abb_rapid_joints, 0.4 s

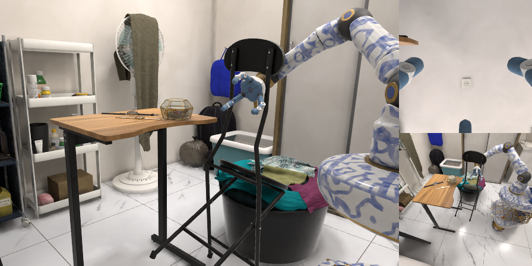R joints 49 52 41 88 -145 -82 -4, 519 33 781, -10 95 -31, -88 7 48, 111, tips 0 -63 147, 55 31 147, -55 32 146. Torso joints 273. Base. Camera -40 821 875, 66 -72 -21, -73 -68 2
MoveAbsJ [49.5,51.8,40.9,88.0,-145.0,-81.8,-3.8], vmax, fine, tool0;
g_MoveTo 110.9;
Set_thumb [0.0,-63.4,146.8];
Set_index [55.0,31.5,146.7];
Set_middle [-55.3,31.5,146.4];
Set_torso [273.4];
Set_base [0.0,0.0,0.0];

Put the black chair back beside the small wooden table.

MoveAbsJ [44.9,50.8,44.9,99.2,-138.0,-68.2,-7.0], vmax, fine, tool0;
g_MoveTo 111.4;
Set_thumb [0.0,-63.3,147.0];
Set_index [55.3,32.3,146.7];
Set_middle [-55.3,32.1,146.6];
Set_base [-0.1,0.0,0.0];
